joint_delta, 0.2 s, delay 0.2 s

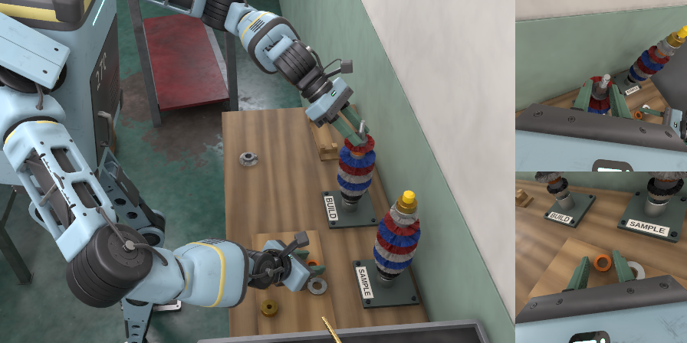R joints 64 53 -97 83 40 0 -151, 520 -274 32, 62 49 -62, 62 -78 0, 42. L joints 78 6 -77 72 34 -50 -137, 627 -91 245, 67 -41 -62, -53 -85 0, 31. Torso joints 508. Base. Camera 412 -938 971, -1 71 -70, 100 -1 -2

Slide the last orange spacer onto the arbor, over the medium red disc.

R494493501487497507501500 L488496495486490516502469
